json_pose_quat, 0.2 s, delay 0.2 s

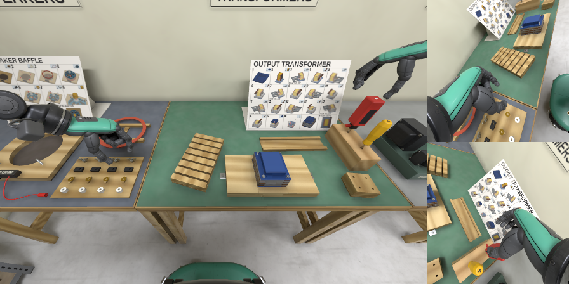R 563 -482 274, -7 -1 -100, 83 56 -7, 62, tips 15 8 124, 21 86 126, 4 86 125, -12 86 122, -27 88 109. L 402 264 165, -12 -12 -99, -71 70 1, 26, tips 15 -18 125, 15 -75 126, 6 -43 74, -10 -40 66, -22 -39 60. Base. Head 0 42. Camera 121 0 516, 68 0 -73, 0 -100 0
{"right": {"position": [0.563, -0.482, 0.274], "rotation": [0.028, -0.468, -0.883, 0.023], "gripper": 0.062, "thumb": [0.015, 0.008, 0.124], "index": [0.021, 0.086, 0.126], "middle": [0.004, 0.086, 0.125], "ring": [-0.012, 0.086, 0.122], "little": [-0.027, 0.088, 0.109]}, "left": {"position": [0.402, 0.264, 0.165], "rotation": [0.079, 0.384, -0.920, 0.030], "gripper": 0.026, "thumb": [0.015, -0.018, 0.125], "index": [0.015, -0.075, 0.126], "middle": [0.006, -0.043, 0.074], "ring": [-0.010, -0.040, 0.066], "little": [-0.022, -0.039, 0.060]}, "base": [0.000, 0.000, 0.000], "head": [-0.003, 0.733]}

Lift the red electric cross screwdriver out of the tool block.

{"right": {"position": [0.581, -0.524, 0.260], "rotation": [0.014, -0.599, -0.801, 0.011], "thumb": [0.015, 0.009, 0.124]}, "left": {"little": [-0.021, -0.039, 0.060]}}
